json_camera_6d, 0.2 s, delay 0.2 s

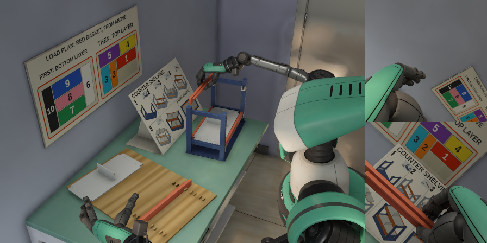R 88 -155 1790, -37 73 58, -90 -43 -4, 8, tips 16 34 124, 21 58 125, 5 56 124, -13 53 121, -28 55 109. L -174 191 995, -7 -57 82, 99 -10 1, 96, tips 15 12 123, 21 -106 124, 4 -106 125, -13 -107 122, -28 -104 102. Base. Camera 1886, -2 -84 -54
{"right": {"position": [0.088, -0.155, 1.790], "rotation": [-0.222, 0.538, -0.813, -0.903, -0.429, -0.037], "gripper": 0.008, "thumb": [0.016, 0.034, 0.124], "index": [0.021, 0.058, 0.125], "middle": [0.005, 0.056, 0.124], "ring": [-0.013, 0.053, 0.121], "little": [-0.028, 0.055, 0.109]}, "left": {"position": [-0.174, 0.191, 0.995], "rotation": [-0.074, -0.812, -0.579, 0.995, -0.100, 0.014], "gripper": 0.096, "thumb": [0.015, 0.012, 0.123], "index": [0.021, -0.106, 0.124], "middle": [0.004, -0.106, 0.125], "ring": [-0.013, -0.107, 0.122], "little": [-0.028, -0.104, 0.102]}, "base": [0.000, 0.000, 0.000]}

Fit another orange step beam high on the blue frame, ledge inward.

{"right": {"position": [0.088, -0.139, 1.799], "rotation": [-0.220, 0.568, -0.793, -0.908, -0.417, -0.047], "gripper": 0.000, "thumb": [0.014, 0.043, 0.121], "index": [0.021, 0.051, 0.122], "middle": [0.005, 0.053, 0.123], "ring": [-0.012, 0.050, 0.119], "little": [-0.028, 0.055, 0.109]}, "left": {"position": [-0.174, 0.191, 0.995], "rotation": [-0.074, -0.812, -0.579, 0.995, -0.100, 0.014], "gripper": 0.096, "thumb": [0.015, 0.012, 0.123], "index": [0.021, -0.106, 0.124], "middle": [0.004, -0.106, 0.125], "ring": [-0.013, -0.107, 0.122], "little": [-0.028, -0.104, 0.102]}, "base": [0.000, 0.000, 0.000]}
